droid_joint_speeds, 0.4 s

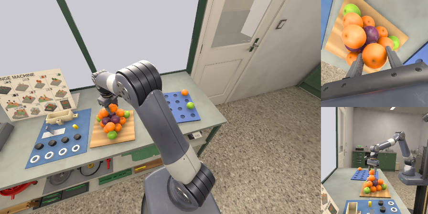R joints -28 45 64 2 66 -19, 556 273 154, 7 7 -100, 72 -69 0, 53. Torso joints 530. Base. Camera 16 132 703, 63 -19 -75, -29 -96 0

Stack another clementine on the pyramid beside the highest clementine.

[0.00, 0.07, 0.06, 0.00, -0.13, -0.01, 0.55, 0.000, 0.000, 0.000, 0.000]
